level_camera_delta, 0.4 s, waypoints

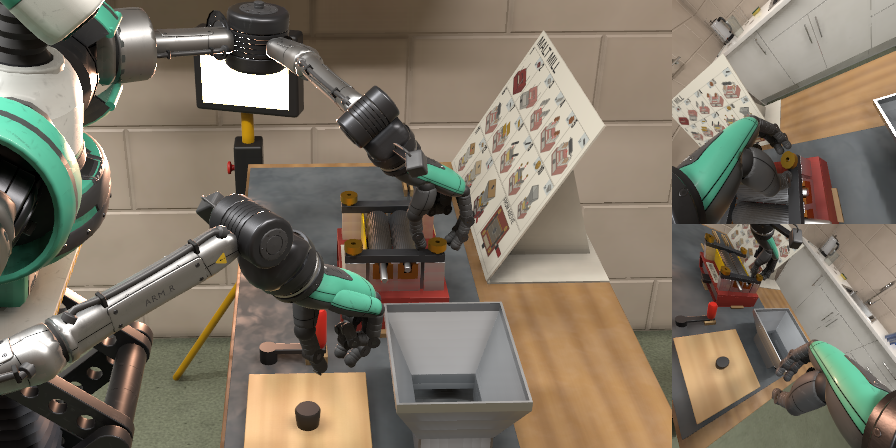R -2 655 886, 0 100 0, 80 0 60, 18, tips 15 31 124, 23 63 125, 6 64 125, -10 40 66, -21 39 60. L 143 714 1232, 0 100 -2, -92 -1 -40, 29, tips 6 -25 123, 24 -69 125, 7 -69 126, -10 -40 66, -21 -39 60. Base. Camera 858, 0 49 87, 100 0 0

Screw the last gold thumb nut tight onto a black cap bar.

R500501498500500500501t500501500r500500500l499500500 L499499494501415501490t509498501i500509500m500506500r500500500l500500500 B500499499
